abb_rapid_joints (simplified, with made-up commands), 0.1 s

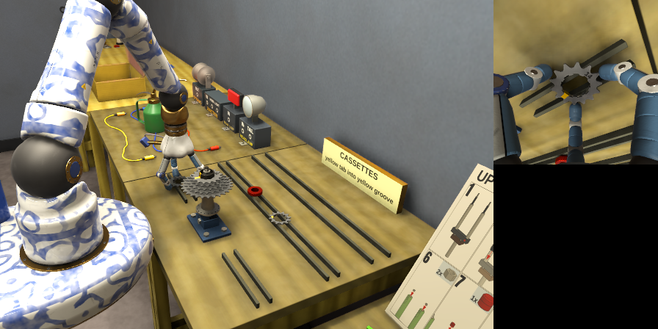R joints -50 34 -12 115 12 32 5, 376 268 19, 0 -1 -100, 90 43 0, 63, tips 0 -40 143, 34 20 144, -34 19 144. Torso joints 580. Base. Camera 75 -716 603, 41 78 -46, 89 -46 2
MoveAbsJ [-50.0,33.7,-11.6,115.3,11.7,32.3,4.9], v10, fine, tool0;
g_MoveTo 63.2;
Set_thumb [0.0,-39.9,143.5];
Set_index [34.2,19.7,143.8];
Set_middle [-34.3,19.4,143.6];
Set_torso [580.1];
Set_base [0.0,0.0,0.0];

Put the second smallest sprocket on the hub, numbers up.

MoveAbsJ [-50.1,33.7,-11.6,115.3,11.7,32.3,5.0], v10, fine, tool0;
g_MoveTo 60.5;
Set_thumb [0.0,-39.9,141.5];
Set_index [34.2,19.7,141.8];
Set_middle [-34.3,19.4,141.6];
Set_base [-0.1,0.1,0.0];
